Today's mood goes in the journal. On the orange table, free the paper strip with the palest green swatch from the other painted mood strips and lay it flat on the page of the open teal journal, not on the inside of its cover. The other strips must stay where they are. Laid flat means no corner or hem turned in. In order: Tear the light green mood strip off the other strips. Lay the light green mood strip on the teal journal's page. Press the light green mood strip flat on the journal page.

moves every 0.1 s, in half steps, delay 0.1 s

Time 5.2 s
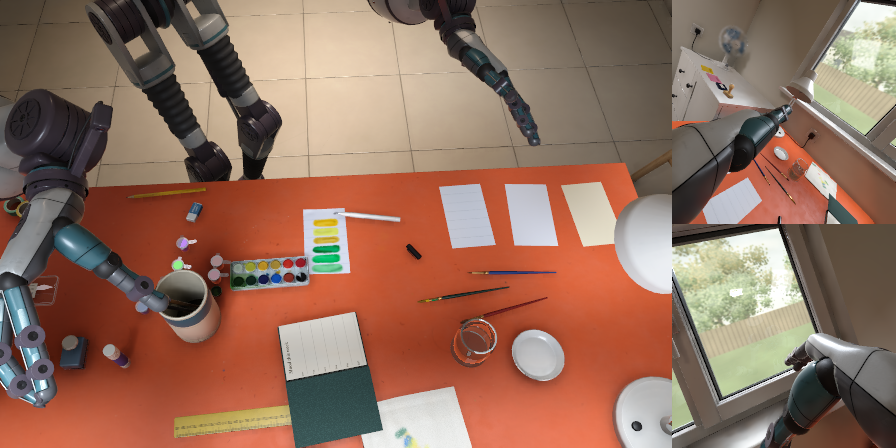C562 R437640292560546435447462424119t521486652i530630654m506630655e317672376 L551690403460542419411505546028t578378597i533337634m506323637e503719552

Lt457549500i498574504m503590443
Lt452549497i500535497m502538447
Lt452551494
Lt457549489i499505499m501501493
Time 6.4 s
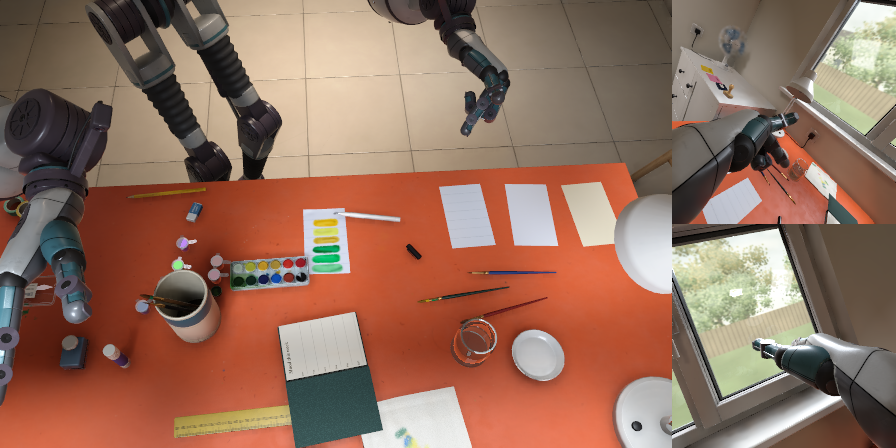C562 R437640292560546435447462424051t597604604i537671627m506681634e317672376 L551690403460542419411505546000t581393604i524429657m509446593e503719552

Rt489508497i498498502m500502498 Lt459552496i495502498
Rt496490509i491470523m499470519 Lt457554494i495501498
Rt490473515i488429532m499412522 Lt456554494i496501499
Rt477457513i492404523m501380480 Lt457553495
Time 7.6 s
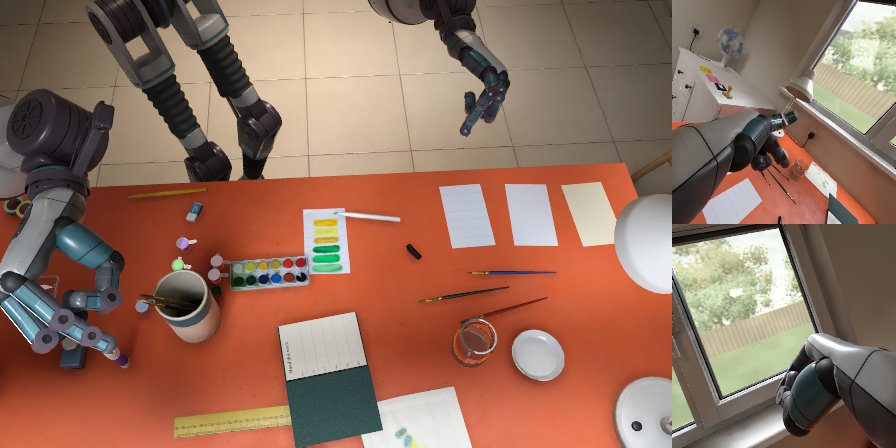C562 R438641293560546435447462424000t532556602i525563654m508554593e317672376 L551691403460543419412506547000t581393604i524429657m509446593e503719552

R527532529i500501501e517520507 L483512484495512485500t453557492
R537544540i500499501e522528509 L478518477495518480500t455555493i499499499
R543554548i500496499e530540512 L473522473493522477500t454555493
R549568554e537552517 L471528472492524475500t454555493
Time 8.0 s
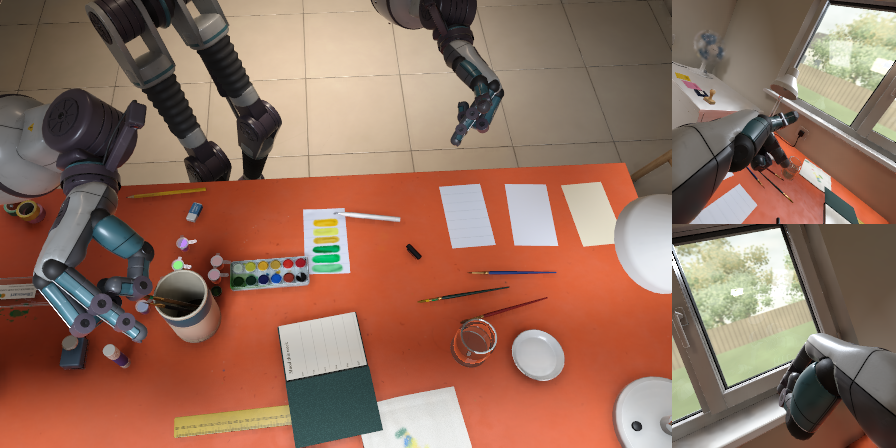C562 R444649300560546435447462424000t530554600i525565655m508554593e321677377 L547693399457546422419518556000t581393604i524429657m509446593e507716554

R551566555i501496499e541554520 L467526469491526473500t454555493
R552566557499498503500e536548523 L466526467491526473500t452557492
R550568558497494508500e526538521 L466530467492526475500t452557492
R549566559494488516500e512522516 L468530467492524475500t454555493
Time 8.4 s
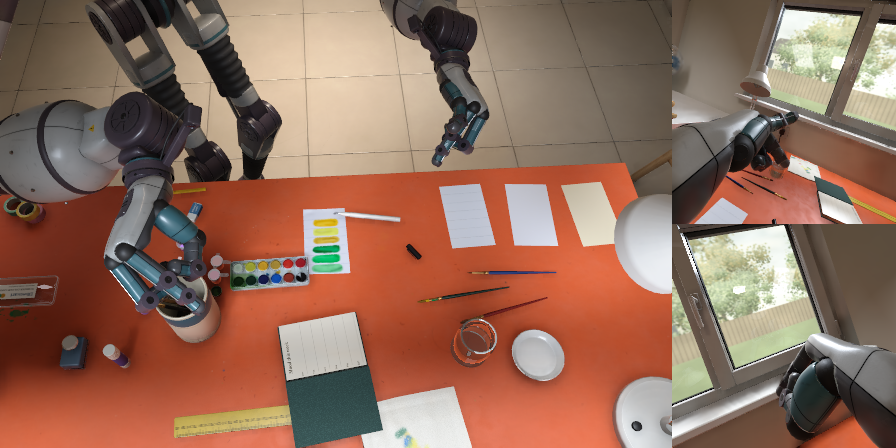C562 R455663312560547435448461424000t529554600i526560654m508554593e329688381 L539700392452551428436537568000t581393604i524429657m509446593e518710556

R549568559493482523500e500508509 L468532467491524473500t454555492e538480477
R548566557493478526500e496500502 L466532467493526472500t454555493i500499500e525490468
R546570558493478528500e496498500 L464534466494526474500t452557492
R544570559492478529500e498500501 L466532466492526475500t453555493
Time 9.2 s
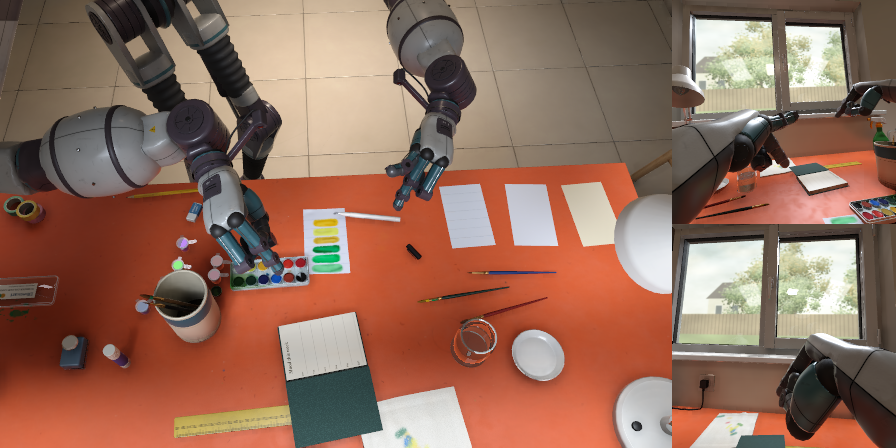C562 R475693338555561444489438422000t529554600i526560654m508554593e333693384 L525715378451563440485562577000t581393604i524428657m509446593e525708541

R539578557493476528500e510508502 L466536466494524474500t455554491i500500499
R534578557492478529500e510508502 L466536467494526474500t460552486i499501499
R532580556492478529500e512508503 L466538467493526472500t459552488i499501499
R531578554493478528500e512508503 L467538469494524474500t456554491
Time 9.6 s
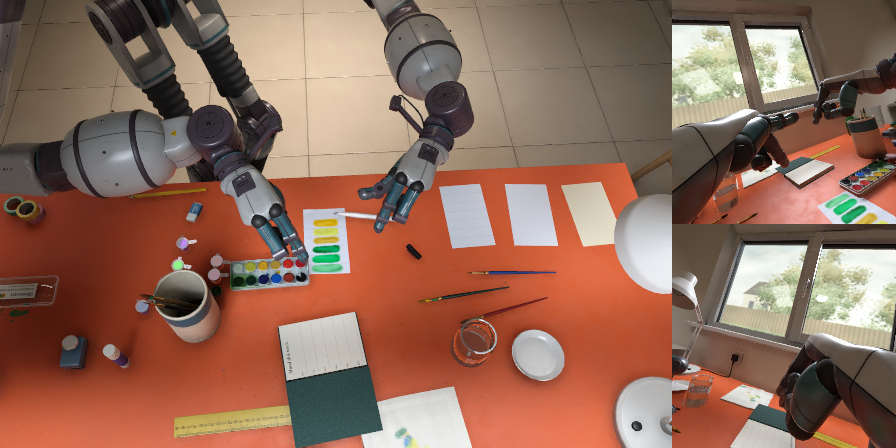C562 R483710351550569448515434427000t529554600i526560654m508554593e336696385 L517723371453569445512566574000t581393604i524428657m509446593e522710529

R527576551494480525500e514510502 L469538473495522476500t453556492
R522570545493482523500e512508501 L474530475496520478500t454555493
R517564539494484521500e510506502 L479530479497518479500t454555493
R513552531495486518500e509504500 L482522482496516482500t454555492
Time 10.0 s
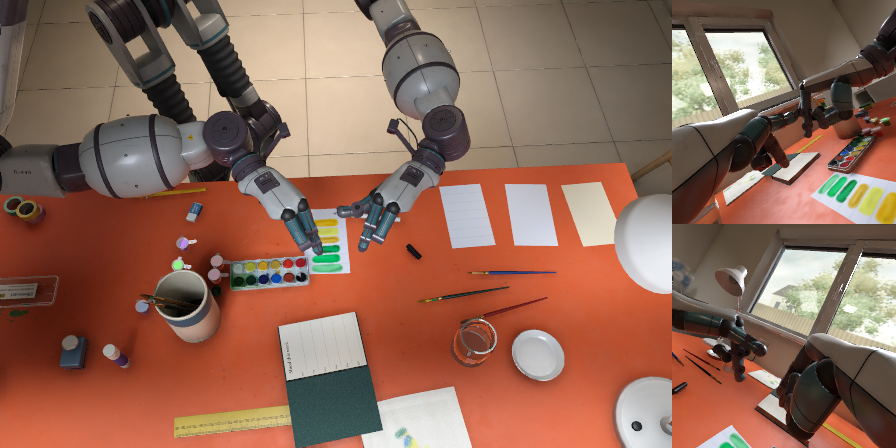C562 R488726362544575450537434434000t529554600i526560654m508554593e339698386 L511731366457575449535566567000t581393604i524428657m509446593e522710519

R510544526498488514500e506504499 L485520487496512487500t454555493i499499499
R507534519499490512500e504504500 L488516490497510490500t452557492
R505524515499494507500e504502498 L491510491498508492500t452557492
R502514508500496504500e502500499 L496506495t454555493i500499499
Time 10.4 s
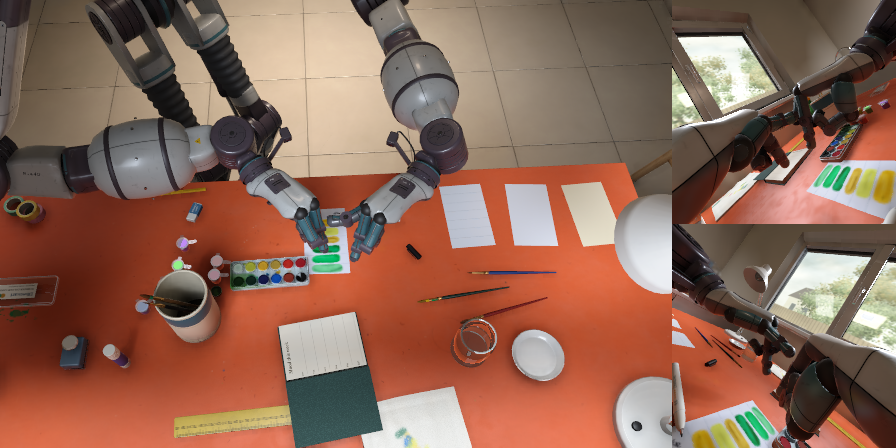C562 R490734367540577451548437439000t529554600i526560654m508554593e341700387 L508735363460577450547564561000t581393604i524428657m509446593e521709513

Re500498500 L497504499t453555492
R498502501 Lt453555493
Lt451557492
Lt453555493
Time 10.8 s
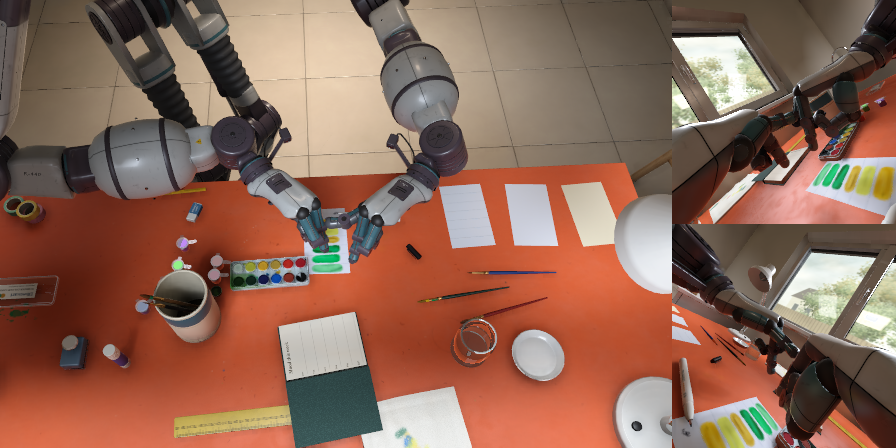C562 R490736368540578451549437440000t529554600i526560654m508554593e341700387 L508736363461578451548563561000t581393604i524428657m509446593e521709512

Lt455554490
L506494499t460552487i499500499
L528478502t460553484
L548460503t460552488
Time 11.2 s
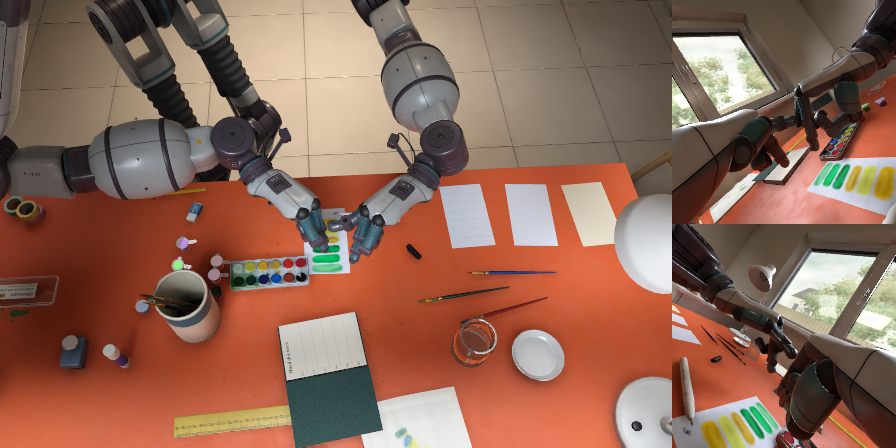C562 R490736368540578452549437440000t529554600i526560654m508554593e341700387 L509735363461578451548563561000t579394607i524428657m509446593e522709512

L558454505t457554491i498500499
L553458503t455554493
L531476500t455555493
Lt453556492i499499499
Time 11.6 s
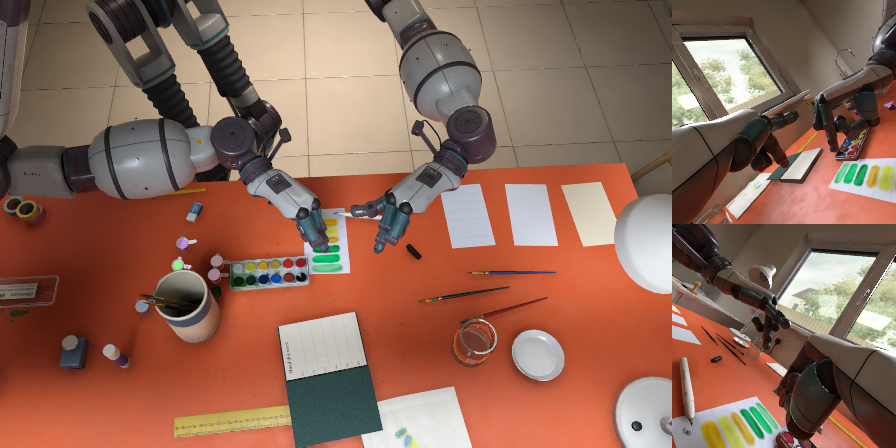C562 R490736368540578452549437440000t529554600i526560654m508554593e341700387 L520726363461577450548563561000t581393604i524429657m509446593e527704511

Lt455555493
Lt454555493
Lt454555492
Lt454555493
Lt454555493
Lt454555493
Lt454555493i500499499
Lt452557492
Lt451557491
Lt453555493
Lt453555493
Lt462546501i500500499
Lt479529510i500501499
Lt493514511i500502499
Lt502503506
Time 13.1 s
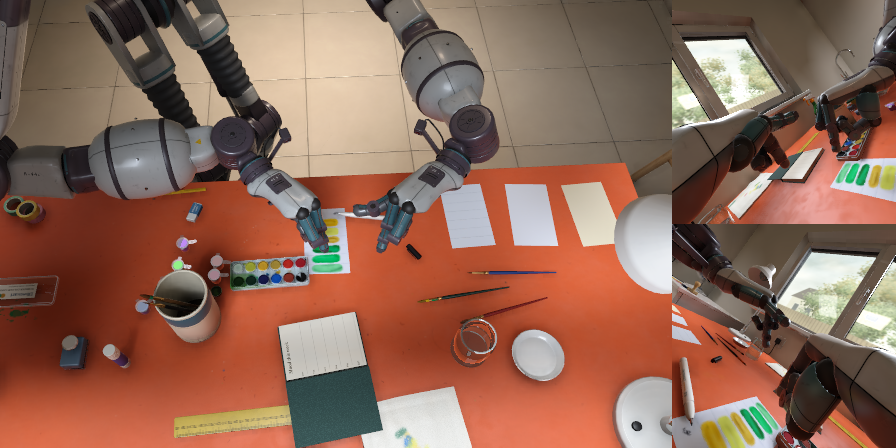C562 R490736368540578452549437440000t529554600i526560654m508554593e341700387 L520726363461578451548563561000t581393604i524430656m509446593e528704511

Lt505497494i500500499
Lt512505496i500497500
Lt510508497
Lt505507496i499496501
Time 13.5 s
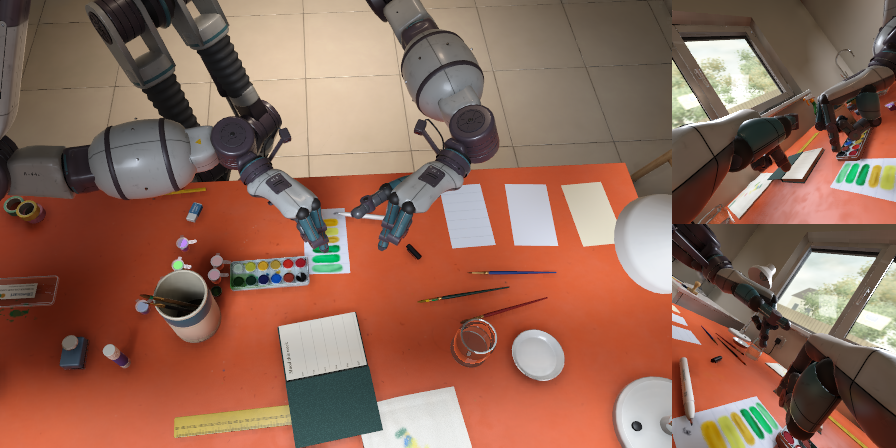C562 R490736368540578452549437440000t529554600i526560654m508554593e341700387 L520726363461578451548563561000t581393608i525437655m509446593e528704511

Lt501503493
Lt495498492i499496501
Lt492496493i500498501
Lt489495494
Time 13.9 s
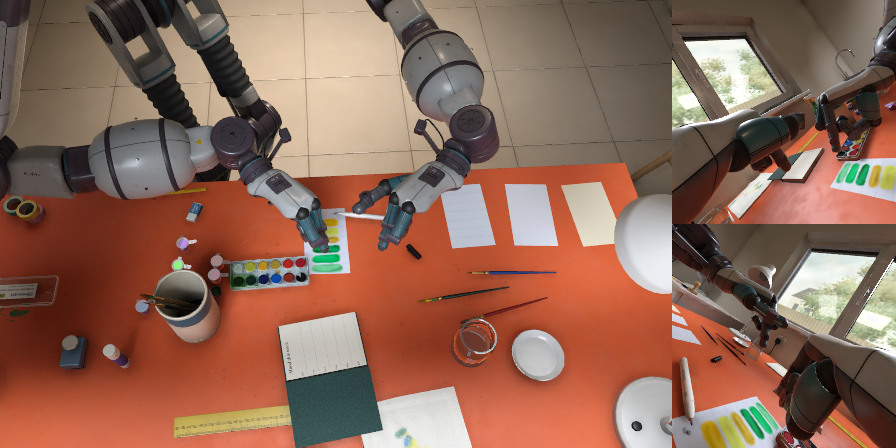C562 R490736368540578452549437440000t529554600i526560654m508554593e341700387 L520726363461578451548563561000t584399602i525436655m509446593e528704511

Lt488496496
Lt491498496
Lt494499498
hold
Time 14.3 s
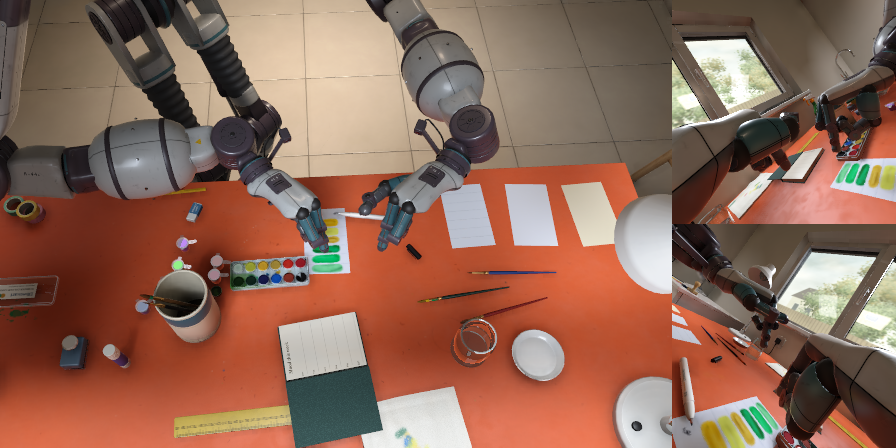C562 R490736368540578452549437440000t529554600i526560654m508554593e341700387 L520726363461578451548563561000t571394595i525435655m509446593e528704511

hold
hold
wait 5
Lt500501501i499499500
Lt509507508i498488502
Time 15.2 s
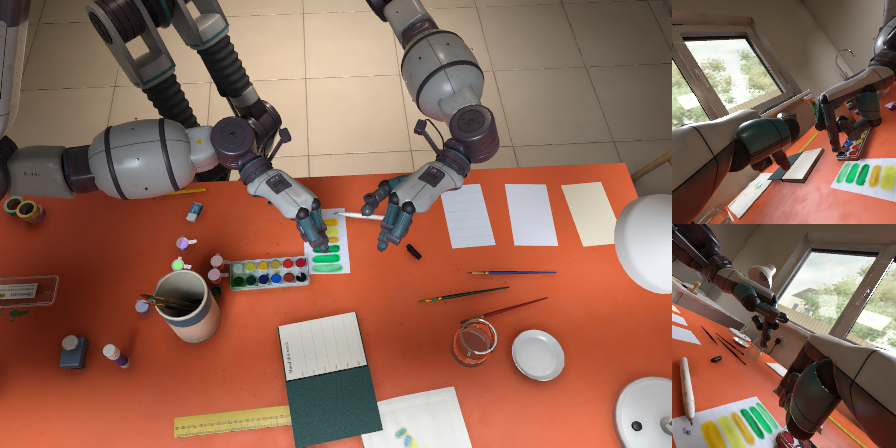C562 R490736368540578452549437440000t529554600i526560654m508554593e341700387 L520726363461578451548563561000t568394594i525435655m509446593e528704511

Lt515538536i497467503
Lt491580556i497455501
Lt449602547i499450495
Lt443572524i500468495
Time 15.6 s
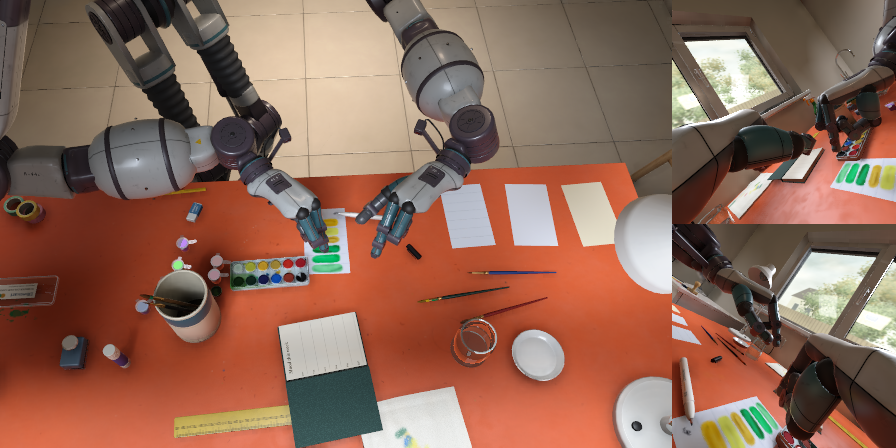C562 R490736368540578452549437440000t529554600i526560654m508554593e341700387 L520726363461578451548563561009t576450644i522395658m509446593e528704511

L500498500t460542501i500483496
Lt490521496
Lt494512497
Li500499500
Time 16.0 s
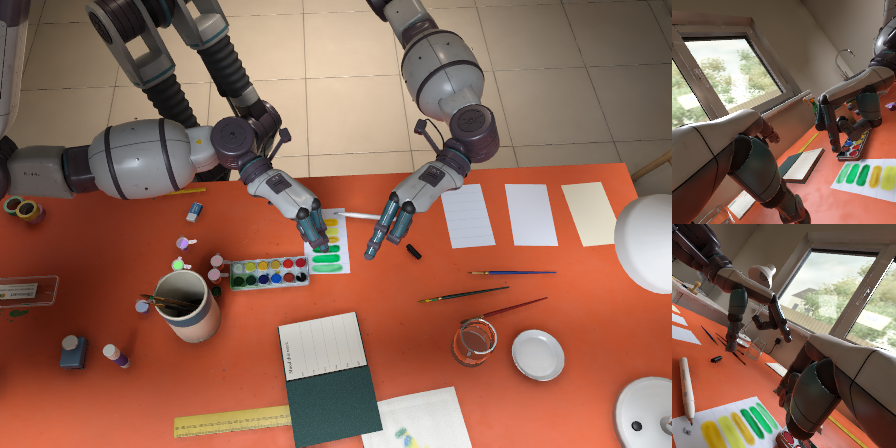C562 R490736368540578452549437440000t529554600i526560654m508554593e341700387 L520726363461578451548563561083t526511653i522370653m509446593e528704511

Lt521488502i502492497m499500510
Lt560451494i506478490m498483542
Lt572414473i510463477m496427560
Lt541393449i511466475m498375525
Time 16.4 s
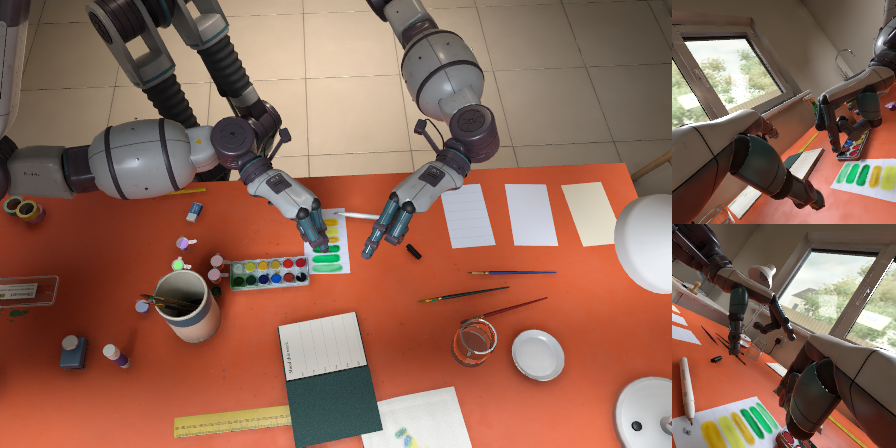C562 R490736368540578452549437440000t529554600i526560654m508554593e341700387 L520726363461578451548563561067t568485652i526355646m507439624e528704511

Lt489404446i510477480m500391492
Li506488489
Lt482480489i502495495
Lt498503504i496514512m500510507
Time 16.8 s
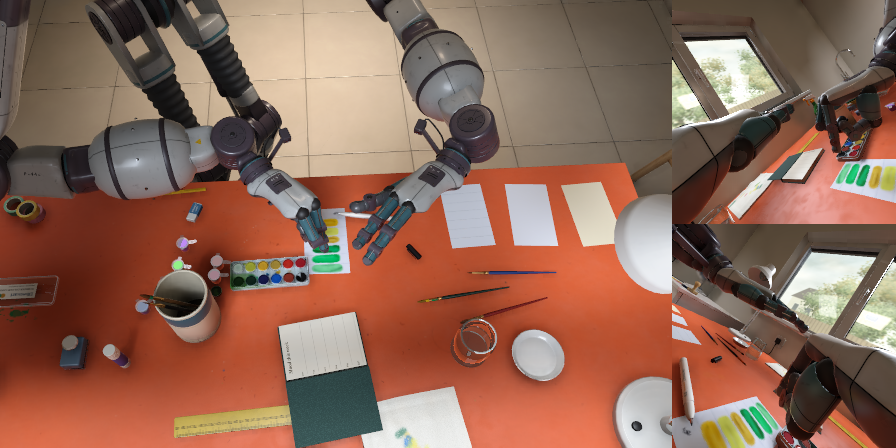C562 R490736368540578452549437440000t529554600i526560654m508554593e341700387 L520726363461578451548563561033t579376594i537327625m506317633e528704511

Lt497520514i488552531m499556523
Lt484535516i490589531m500610500
Lt468548507i494587515m502609453
Lt461549493i500562499m503564444
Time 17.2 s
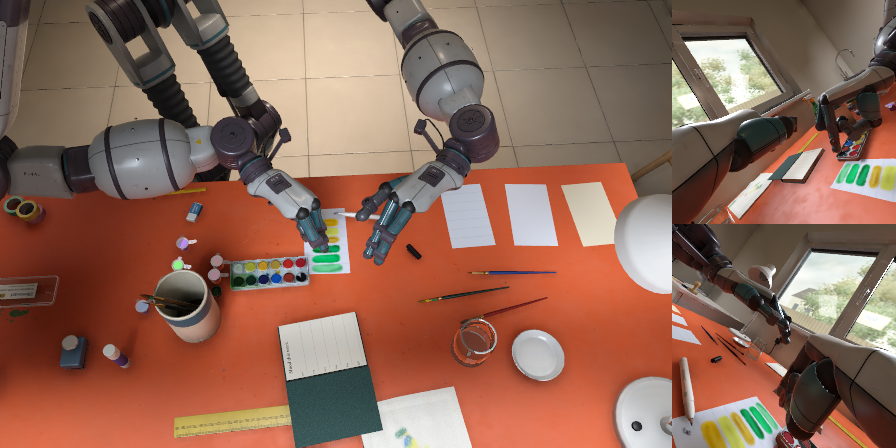C562 R490736368540578452549437440000t529554600i526560654m508554593e341700387 L520726363461578451548563561000t566401610i525395659m506408648e528704511

Lm502518464
L500500500t486516494m501504490
Lt492503493i501506498m500501493
L493504499t496502497
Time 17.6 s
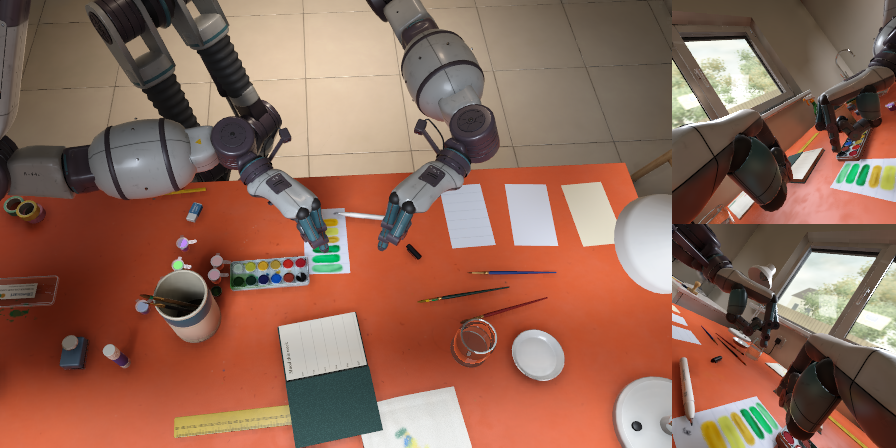C562 R490736368540578452549437440000t529554600i526560654m508554593e341700387 L520726363461578451548563561000t534444603i525436655m508447597e528704511

L468522498t497502498i500502499m500499497
L443538497t498501499i500499501
R500500500 L433544495i500502500
L439538494
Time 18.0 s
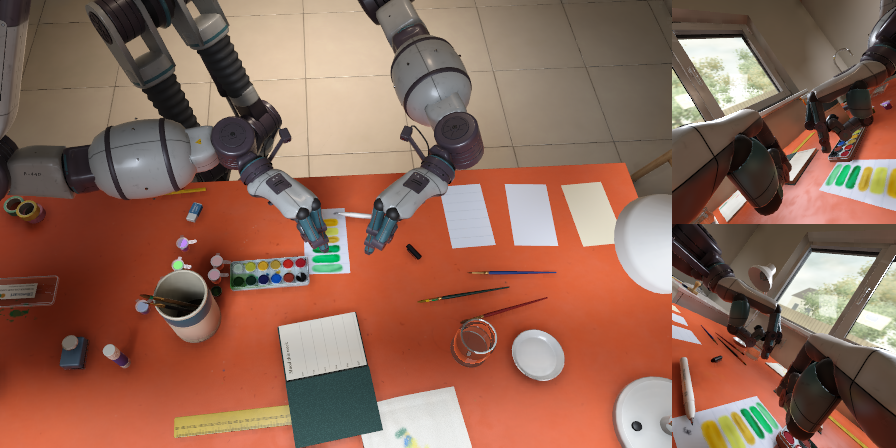C562 R490736368540578452549437440000t529554600i526560654m508554593e341700387 L512731363460578451548563561000t530445600i526439654m508446593e525707511

L465524497i500502499
hold
hold
Li500499501
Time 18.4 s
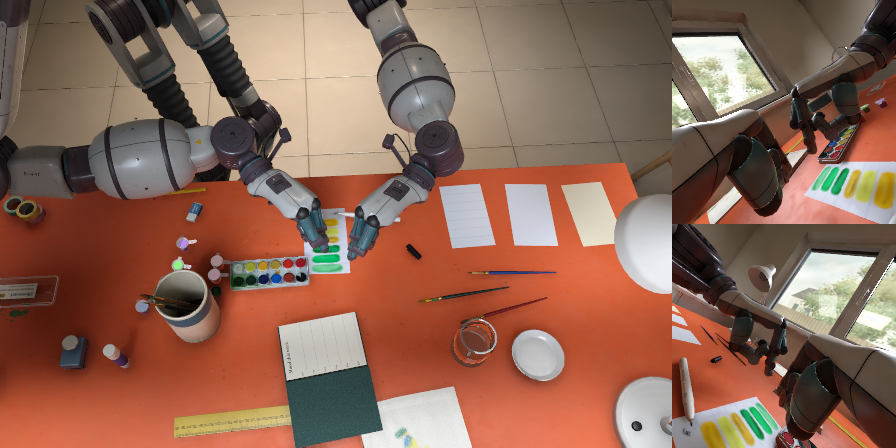C562 R490736368540578452549437440000t529554600i526560654m508554593e341700387 L506735362461578451548563561000t530446600i526441653m508446593e520710511

R503504501497500499500 L498504501
R515518504493500495500 L494518501498500501500i500499500
R526534507488500490500 L490534503495500504500e480514501
R525544510486500489500 L490544503492500506500i500502500e473518500
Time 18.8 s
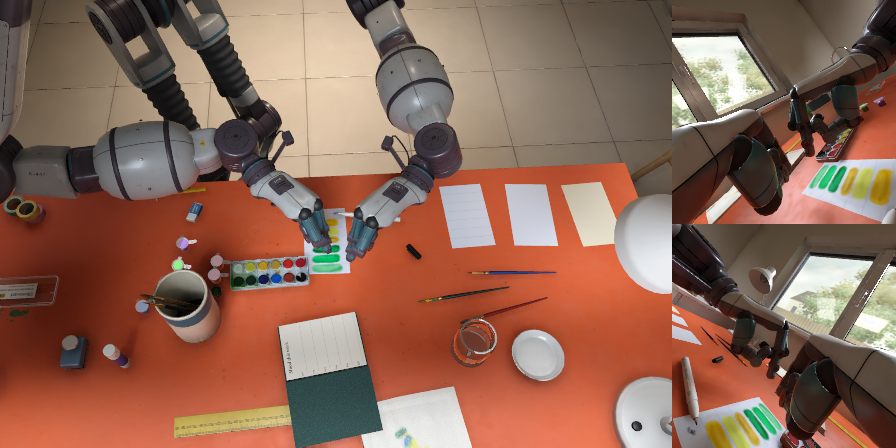C562 R492738368542575449548434442000t529554600i526560654m508554593e342701388 L505738362460577450548564560000t530445600i526440654m508446593e519710511

R520544508487500491500 L495546503494500505500
R511538504492500493500 L496540500496500502500
R505530502 L497532499498500501500i500499500
R500524500e504502500 L498524501
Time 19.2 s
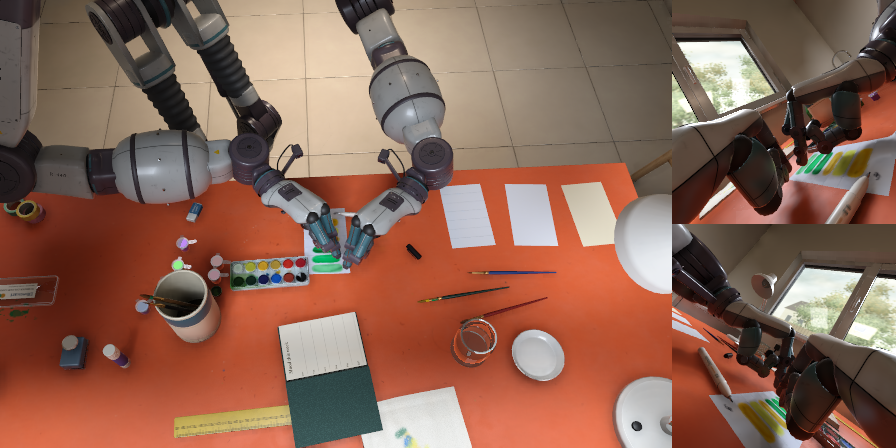C562 R496746369546569443543427447000t529554600i526560654m508554593e346707395 L504746362458573447546568557000t530445600i526441653m508446593e514713511

R500516500 L499516503i500499500
R500508500 Li500502500
R500508500500500500500t500501499 L500504500i500501500
Li500503499
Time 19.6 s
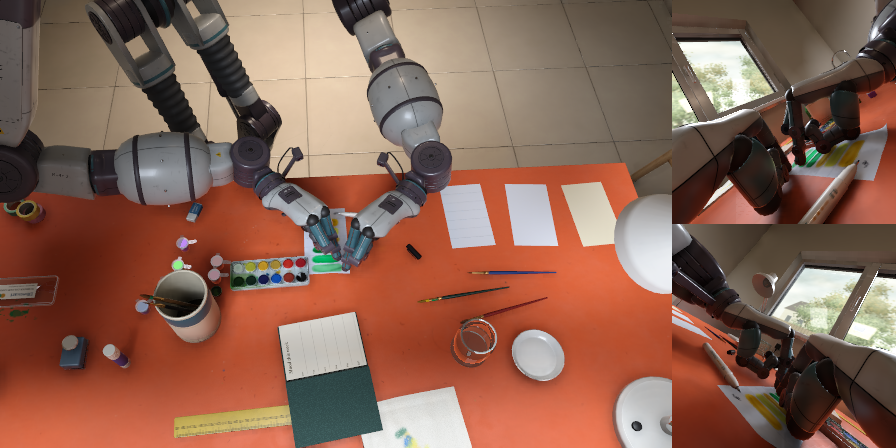C562 R496748370546569443543427447000t529555600i526561654m508554593e347708395 L504749363457573447546568557000t530445600i526440654m508446593e512714510

Ri500498499
Ri500497499
R501506497
Rt501500500
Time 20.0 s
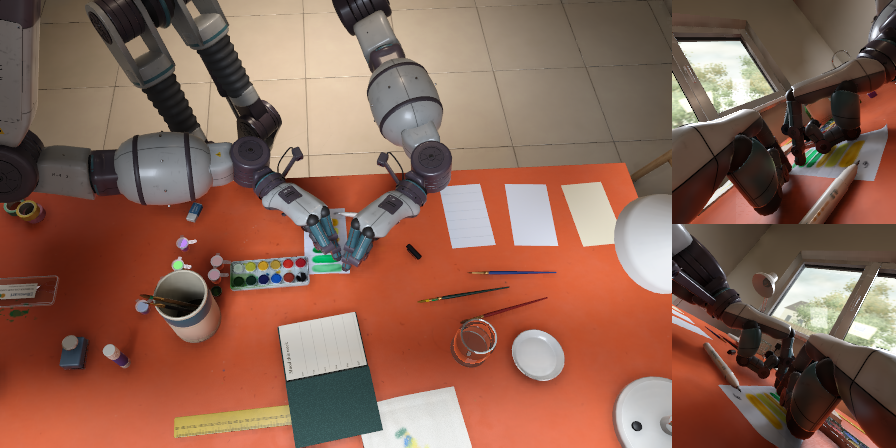C562 R496749370546569444543427447000t529555599i525562654m508554593e347708395 L504749363457573447546568557000t530445600i526440654m508446593e512714510

Ri500496499
Ri500496499
Ri501495498
R501508497t500499500 L501506497
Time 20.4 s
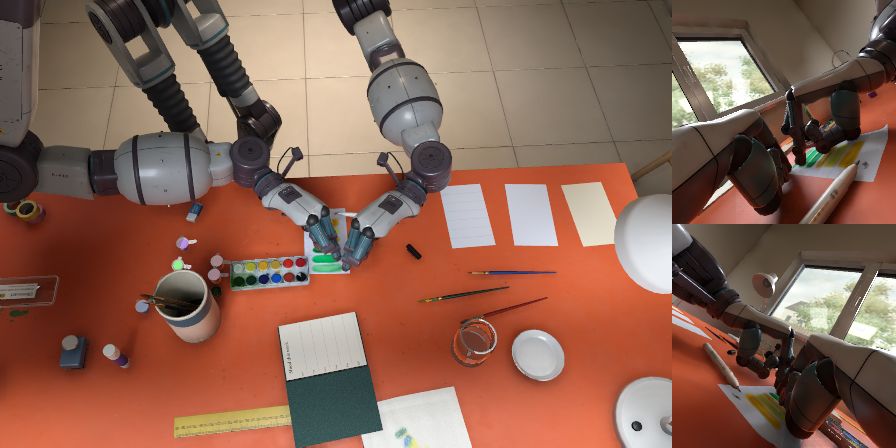C562 R496749370546569444543427447000t530555599i526561654m508554593e347708395 L504749363457573447546568557000t530445600i526440654m508446593e512714510

L500506496
Ri500497499 L502506495
Ri500498499 L504508494
Ri500497499 L503508492
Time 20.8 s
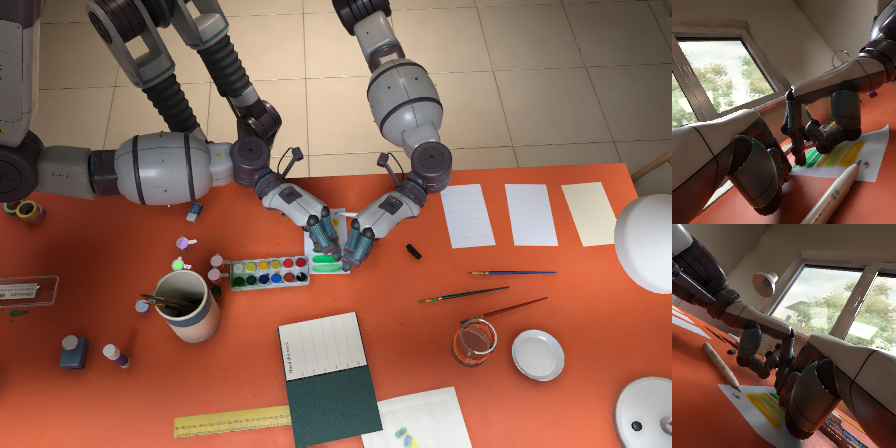C562 R496749370546569444543427447000t530555600i525562654m508554593e347708395 L504749362457573447546568557000t530445600i526441653m508446593e512714510

R499508498i501493498 L505506491
Ri501491497 L505506493
Ri501494498 L508508494i501503499
Ri501493497 L510506493i501504498
